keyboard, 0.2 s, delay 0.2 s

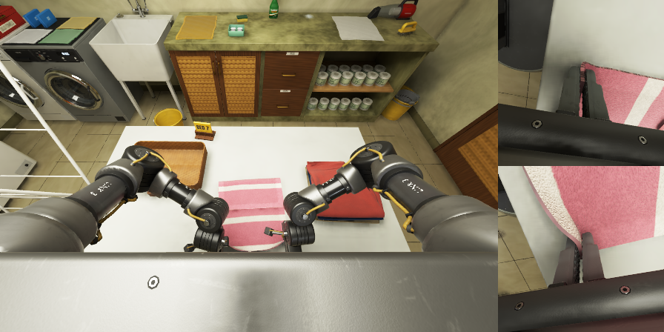R 149 775 132, -1 100 6, -6 -6 100, 6. L -116 775 117, 0 100 5, -6 -5 100, 6. Base. Head 0 58. Camera 790, 0 85 53, 100 0 0

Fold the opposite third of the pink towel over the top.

R> x6 L> x6
